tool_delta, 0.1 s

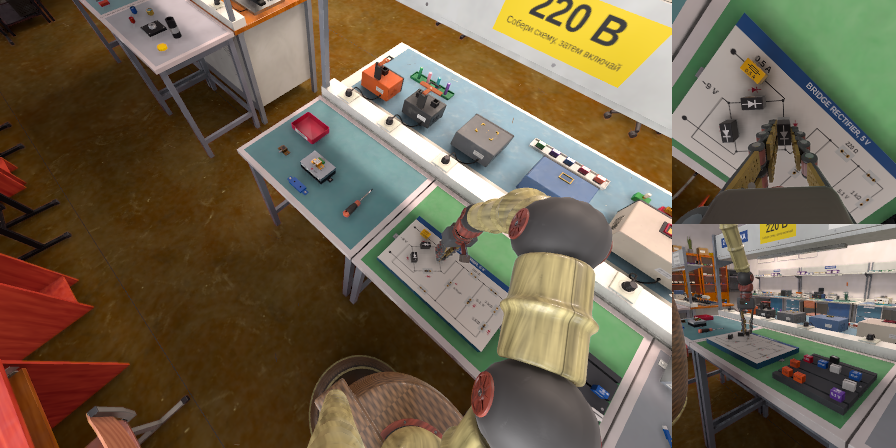R 393 978 372, -1 100 -1, 100 1 -2, 19. Base. Camera 1053, 0 89 45, 100 0 0

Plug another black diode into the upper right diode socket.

R497500500500500500481 B500500500
